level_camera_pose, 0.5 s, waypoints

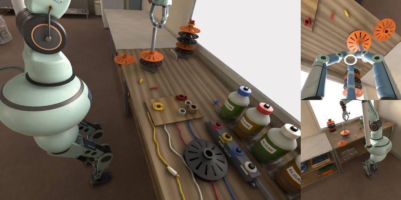R 71 226 854, 1 100 -1, -29 1 96, 25, tips 0 -21 146, 18 10 146, -18 11 146. Base. Camera 1324, 7 67 74, 99 -10 0
R518556464501600499471501596025t500500500i500500500m500500500 B500500500

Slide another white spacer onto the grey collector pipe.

R513559478501600501473500596011t500513495i484491492m516490492
